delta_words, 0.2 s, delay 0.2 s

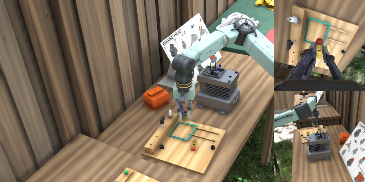R 102 952 1203, -1 100 0, 97 1 -24, 16. Base. Camera 1088, -6 56 83, 99 11 0

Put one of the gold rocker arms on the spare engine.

R right 56 up 55 away 88 ccw 22 close 16
